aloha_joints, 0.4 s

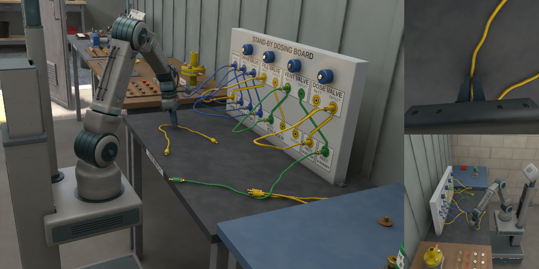R joints -27 20 14 109 -21 51 91, 449 263 14, 15 -12 -98, -61 -79 1, 5. Torso joints 330. Base. Camera -189 -1175 604, 44 82 -37, 89 -46 4
[-0.475, 0.355, 0.252, 1.910, -0.360, 0.886, 1.595, 0.04, 0.330, 0.000, 0.000, 0.000]

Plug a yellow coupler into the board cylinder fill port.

[-0.476, 0.354, 0.252, 1.910, -0.360, 0.886, 1.594, 0.00, 0.330, 0.000, 0.000, 0.000]
